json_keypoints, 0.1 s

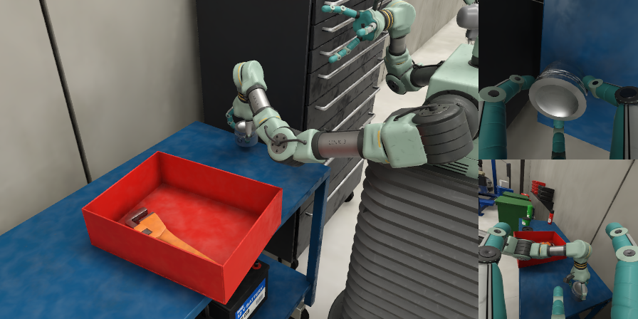R 404 -74 419, 38 92 -7, 88 -38 -27, 142, tips 0 -82 147, 71 41 147, -71 41 147. L 660 21 82, 23 -25 -94, -63 70 -34, 73, tips 0 47 146, 39 -22 146, -37 -20 146. Camera -64 1029 767, 50 -67 -54, -81 -59 -2
{"right": {"points": [358.9, -184.5, 427.8, 332.8, -42.7, 441.5, 475.9, -104.7, 397.4], "thumb": [0.0, -81.8, 146.7], "index": [70.7, 40.8, 146.7], "middle": [-70.7, 40.8, 146.7]}, "left": {"points": [632.6, 51.0, 194.7, 630.6, 53.3, 66.0, 689.6, -11.7, 97.8], "thumb": [0.0, 46.9, 145.9], "index": [39.3, -22.2, 146.2], "middle": [-37.0, -20.1, 146.0]}}

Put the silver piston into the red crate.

{"right": {"points": [358.4, -184.2, 428.1, 332.2, -42.5, 441.6, 475.4, -104.5, 397.7]}, "left": {"points": [626.4, 59.0, 267.1, 629.1, 56.2, 140.9, 678.7, 1.6, 167.6], "thumb": [0.0, 14.6, 135.8], "index": [-4.1, 1.7, 124.6], "middle": [5.3, 0.9, 125.2]}}
